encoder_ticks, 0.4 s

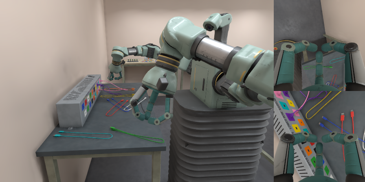R joints 111 47 -107 88 -148 120 62, 585 -428 195, 22 -49 -84, -34 77 -53, 13, tips 0 -14 132, 12 7 132, -13 7 133. L joints 132 73 -101 120 -129 125 21, 419 409 269, 36 13 -93, 87 32 38, 12, tips 0 14 132, 12 -7 132, -12 -7 133. Torso joints 277. Base. Camera 459 829 487, -4 -95 -30, -100 4 -2
3313,2583,833,3049,360,3418,2751,13,0,-14,132,12,7,132,-13,7,133,3546,2882,903,3409,577,3466,2284,12,0,14,132,12,-7,132,-12,-7,133,277,0,0,2048

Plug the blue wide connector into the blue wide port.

3199,2545,850,2870,386,3254,2749,13,0,-15,132,13,7,132,-12,7,132,3546,2882,903,3410,578,3466,2284,13,0,14,133,12,-7,133,-12,-7,133,277,0,0,2048
